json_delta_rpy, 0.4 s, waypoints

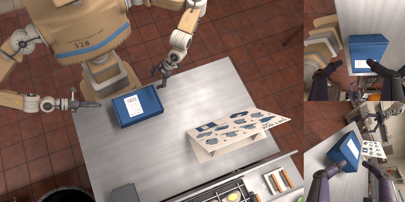R 344 -136 968, 37 86 -33, 51 11 85, 39, tips 0 -29 146, 0 27 147. L 384 185 995, -6 -42 -91, 99 -13 0, 60, tips 0 39 146, 0 -38 147. Base. Camera 782 -81 2081, -27 17 -95, 50 87 1

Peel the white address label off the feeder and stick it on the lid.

{"done": true}
